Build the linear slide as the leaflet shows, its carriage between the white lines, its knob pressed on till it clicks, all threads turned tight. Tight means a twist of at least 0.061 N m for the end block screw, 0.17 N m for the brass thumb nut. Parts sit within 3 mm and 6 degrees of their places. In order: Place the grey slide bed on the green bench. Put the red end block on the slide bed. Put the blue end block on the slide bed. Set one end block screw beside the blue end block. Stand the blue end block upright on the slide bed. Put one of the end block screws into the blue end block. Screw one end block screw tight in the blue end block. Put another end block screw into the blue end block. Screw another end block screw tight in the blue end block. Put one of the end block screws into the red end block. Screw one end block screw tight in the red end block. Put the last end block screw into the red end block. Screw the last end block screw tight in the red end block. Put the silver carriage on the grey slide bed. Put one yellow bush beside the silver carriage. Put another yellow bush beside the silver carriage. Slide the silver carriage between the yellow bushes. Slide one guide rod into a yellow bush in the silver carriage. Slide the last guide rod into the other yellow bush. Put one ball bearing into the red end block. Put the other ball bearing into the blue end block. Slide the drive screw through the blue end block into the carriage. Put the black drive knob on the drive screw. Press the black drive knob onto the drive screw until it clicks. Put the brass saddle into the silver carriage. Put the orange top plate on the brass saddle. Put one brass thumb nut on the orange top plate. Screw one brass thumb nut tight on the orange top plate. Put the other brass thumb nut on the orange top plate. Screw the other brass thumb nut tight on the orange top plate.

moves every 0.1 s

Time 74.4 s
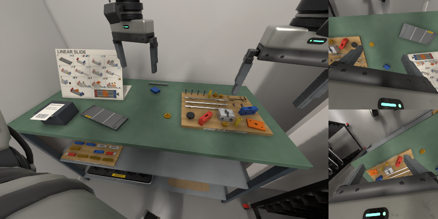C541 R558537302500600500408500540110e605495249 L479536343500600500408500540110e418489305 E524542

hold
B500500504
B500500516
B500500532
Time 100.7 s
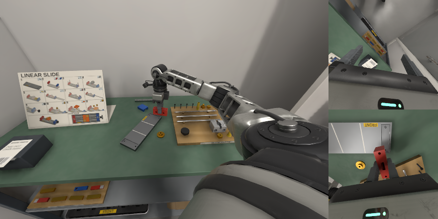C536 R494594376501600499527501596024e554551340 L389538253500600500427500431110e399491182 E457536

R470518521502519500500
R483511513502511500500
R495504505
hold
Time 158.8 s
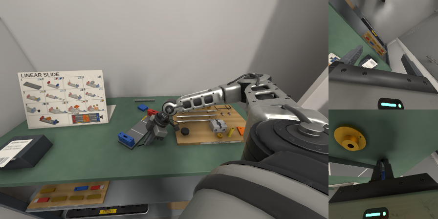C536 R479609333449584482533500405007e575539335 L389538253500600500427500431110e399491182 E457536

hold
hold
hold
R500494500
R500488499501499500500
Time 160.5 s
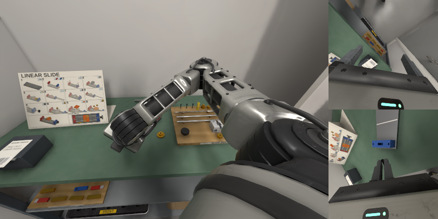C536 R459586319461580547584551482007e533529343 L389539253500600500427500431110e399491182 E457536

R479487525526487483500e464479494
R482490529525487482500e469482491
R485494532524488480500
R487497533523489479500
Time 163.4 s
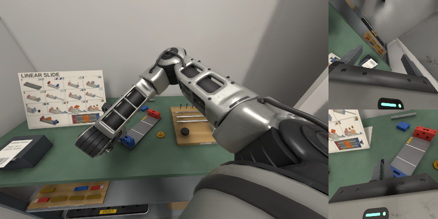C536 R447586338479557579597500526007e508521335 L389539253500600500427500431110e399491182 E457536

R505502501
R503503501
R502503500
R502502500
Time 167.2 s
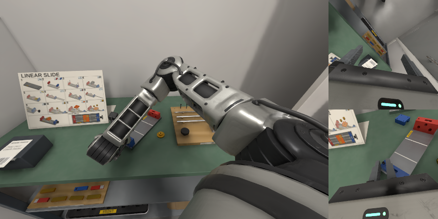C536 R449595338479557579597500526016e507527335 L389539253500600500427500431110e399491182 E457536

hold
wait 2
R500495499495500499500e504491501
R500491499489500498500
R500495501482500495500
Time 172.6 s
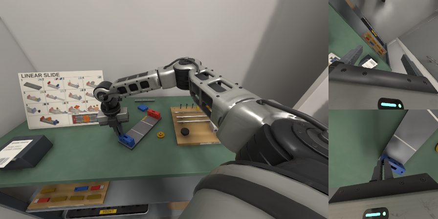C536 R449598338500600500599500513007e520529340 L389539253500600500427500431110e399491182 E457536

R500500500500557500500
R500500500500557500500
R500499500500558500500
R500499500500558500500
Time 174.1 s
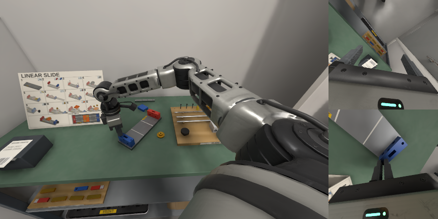C536 R449598338500600500542500409007e520528340 L389539253500600500427500431110e399491182 E457536

R500498500500500500508
hold
hold
R500501500500487500500
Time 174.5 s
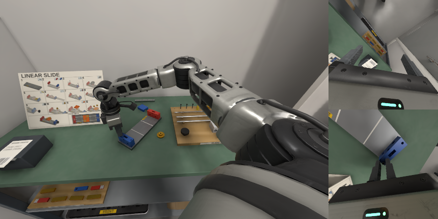C536 R449598338500600500544500410015e520528340 L389539253500600500427500431110e399491182 E457536

R500501500500464500500
R501500500500448500500e499499500
R500500500500443500500
R500500500500443500500
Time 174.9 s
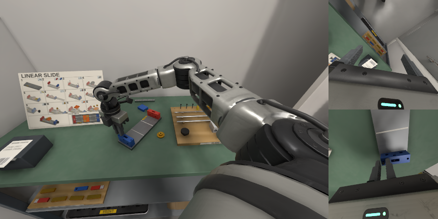C536 R449598338500600500594500466015e520528340 L389539253500600500427500431110e399491182 E457536

R500501500500443500500
R500500500500443500500
R500500500500442500500
R500500500500442500500
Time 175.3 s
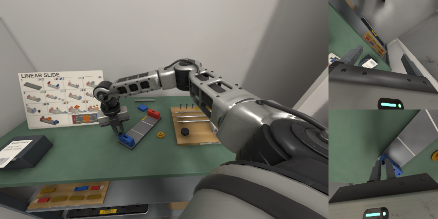C536 R449598338500600500587500550015e520530341 L389539253500600500427500431110e399491182 E457536

R500500500500443500500
R500500500500443500500e501499500
R500500500500443500500
R500500500500442500500
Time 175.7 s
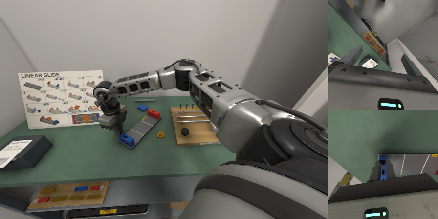C536 R449598338500600500519500598015e520530341 L389539253500600500427500431110e399491182 E457536

R500500500500442500500
R500500500500443500500
R500500500500443500500
R500500500500443500500
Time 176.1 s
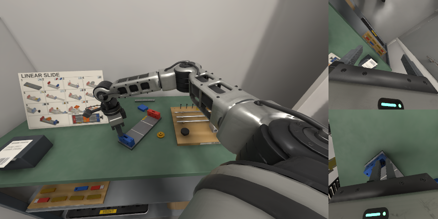C536 R449598338500600500437500578015e520531341 L389539253500600500427500431110e399491182 E457536

R500500500500442500500e501499500
R500500500500442500500
R500500500500443500500
R500500500500443500500
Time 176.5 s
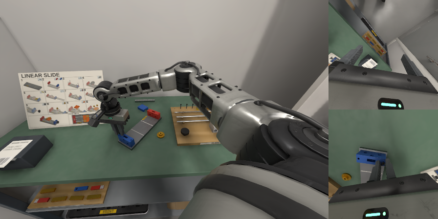C536 R449598338500600500400500502015e520532341 L389539253500600500427500431110e399491182 E457536

R500500500500442500500
R500500500500455500485
R500500500500479500500
hold
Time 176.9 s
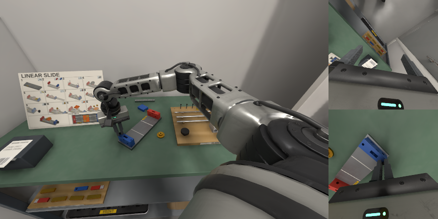C536 R449598338500600500412500452007e521532341 L389539253500600500427500431110e399491182 E457536

hold
R500500500500513500500
R500500500500536500500e500497500
R500500500500552500500
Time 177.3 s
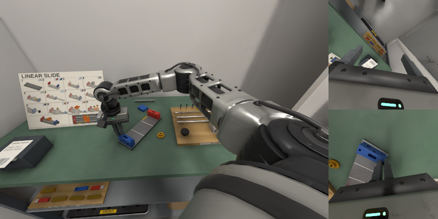C536 R449599338500600500401500486007e521533341 L389540253500600500427500432110e399492182 E457536

R500500500500557500500
R500500500500557500500
R500500500500557500500e499496500 Le501500500
R500500500500557500500
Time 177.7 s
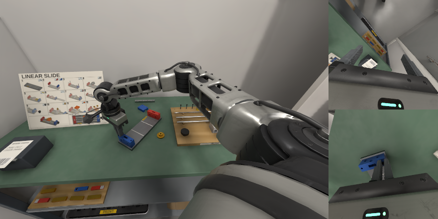C536 R449599338500600500425500566007e520532341 L389540253500600500427500431110e399491182 E457536

R500500500499558500500
R500500500499558500500
R501500500500557500500
R501500500500557500500
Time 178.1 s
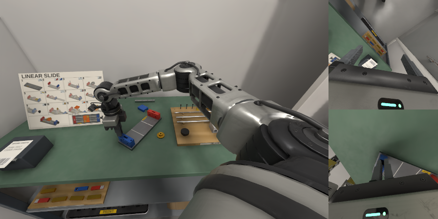C536 R449599338500600500502500600007e520532341 L389540253500600500427500431110e399491182 E457536

R501500500500558499500e498494499
R501500500500558499500
R500500500500557500500
R500500500500557500500
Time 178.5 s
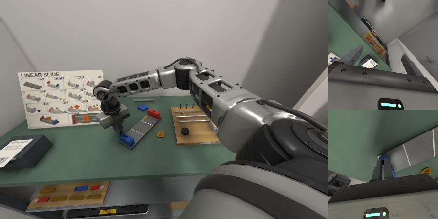C536 R449598338500600500578500563007e520529341 L389538253500600500427500431110e399491182 E457536

R500500500500557500500
R500500500500558499500
R500500500500558500500
R500500500500557500500
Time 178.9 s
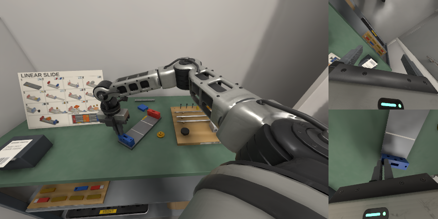C536 R449598338500600500598500481007e520529340 L389538253500600500427500431110e399491182 E457536

R500499500500557500500
R500499500500558500500e498494499
R500499500500558500500
R500499500500544500500
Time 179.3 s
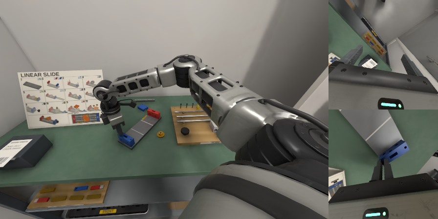C536 R449597338500600500551500414007e520527340 L389538253500600500427500431110e399491182 E457536

R500499500500521500500
hold
hold
R500499500500500500510
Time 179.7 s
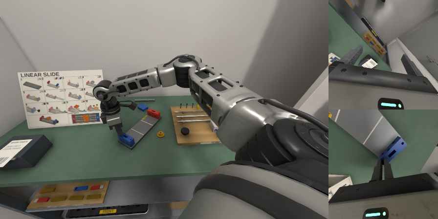C536 R449597338500600500542500409010e520527340 L389538253500600500427500431110e399491182 E457536

R500499500500500500508
R500500500500496500500
R500501500500476500500
R500501500500454500500
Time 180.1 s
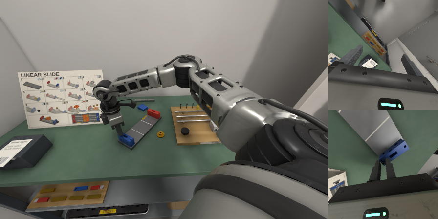C536 R449597338500600500563500422015e520527340 L389538253500600500427500431110e399491182 E457536

R501500500500445500500
R501500500500443500500
R500500500500442500500
R500500500500442500500
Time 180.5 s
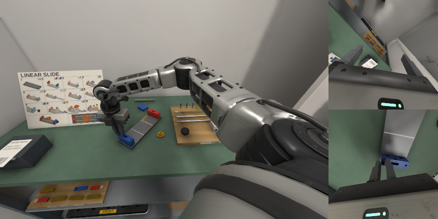C536 R449597338500600500600500498015e520529341 L389538253500600500427500431110e399491182 E457536

R500500500500443500500e499499500
R500500500500443500500
R500500500500443500500
R500501500500442500500
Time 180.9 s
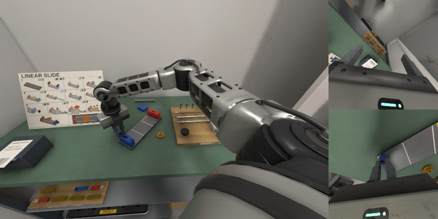C536 R449598338500600500567500575015e520530341 L389539253500600500427500431110e399491182 E457536

R500500500500442500500
R500500500500443500500
R500500500500443501500
R500500500500443501500e500498500
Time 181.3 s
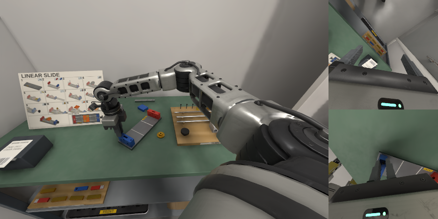C536 R449598338500600500486500599015e520531341 L389539253500600500427500431110e399491182 E457536

R500500500500442500500
R499499500500442500500
R500500500500443500500
R500500500500443500500
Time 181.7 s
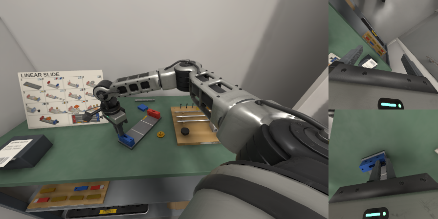C536 R449598338500600500415500553015e520530341 L389538253500600500427500431110e399491182 E457536

R500500500500442500500
R500500500500442500500
R500500500500443500500
R500500500500447500485e501498500
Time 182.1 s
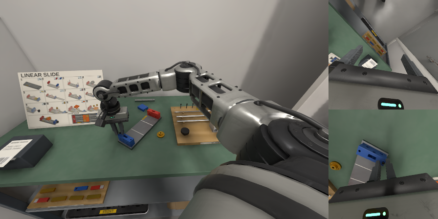C536 R449597338500600500404500471015e521532341 L389538253500600500427500431110e399491182 E457536

R500500500500467500500
R500500500500488500500
hold
R500500500500504500500
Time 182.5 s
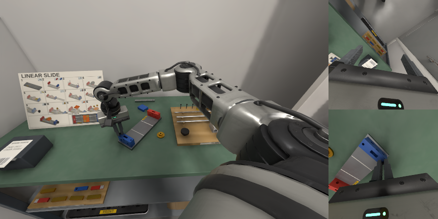C536 R449598338500600500412500453007e520532341 L389539253500600500427500431110e399491182 E457536

R500500500500524500500
R500500500500546500500
R500500500500556500500
R500500500500557500500
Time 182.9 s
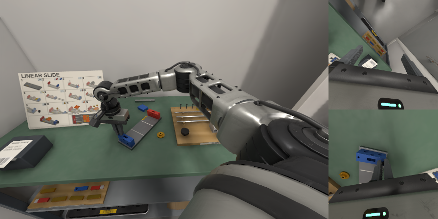C536 R449598338500600500402500518007e520532341 L389539253500600500427500431110e399491182 E457536

R500500500500557500500
R500500500500558500500e499496500 Le500500501
R500500500499558500500
R500500500499557500500
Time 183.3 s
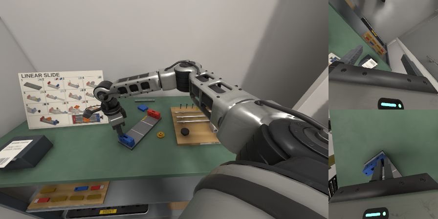C536 R449598338500600500450500587007e520531341 L389539253500600500427500431110e399491182 E457536

R500500500500557500500
R500500500500557499500
R500500500500558499500
R500500500500558500500e500496500
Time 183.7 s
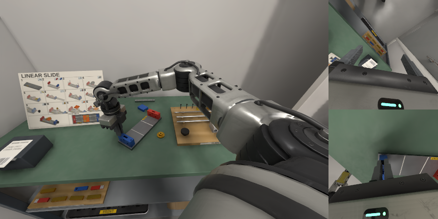C536 R449598338500600500534500594007e520531341 L389539253500600500427500431110e399491182 E457536

R500500500500557500500 Le499501500
R500500500500557500500
R500500500500558499500e498495499
R500500500500558499500
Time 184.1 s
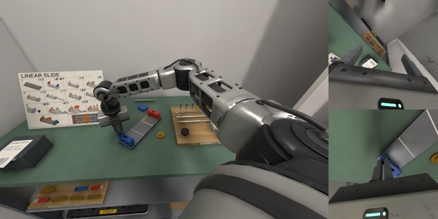C536 R449598338500600500594500534007e520529341 L389539253500600500427500431110e399491182 E457536

R500500500500557500500
R500500500500557500500
R500500500500557500500
R500500500500557500500
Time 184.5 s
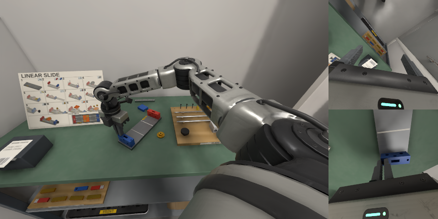C536 R449598338500600500587500451007e520529341 L389539253500600500427500431110e399491182 E457536

R500500500500558499500
R500500500500554499500
R500500500500533500500
R500500500500512500500
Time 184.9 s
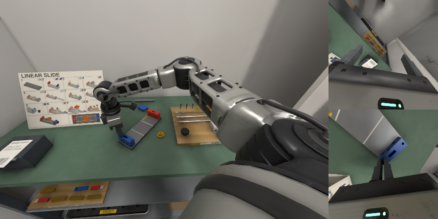C536 R449598338500600500542500409007e520528340 L389539253500600500427500431110e399491182 E457536

hold
hold
hold
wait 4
R500501500500500500510
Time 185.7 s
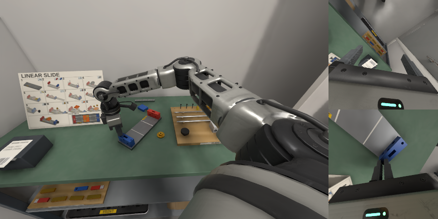C536 R449598338500600500542500409008e520528340 L389539253500600500427500431110e399491182 E457536

R500501500500500500508
hold
hold
R500500500500487500500
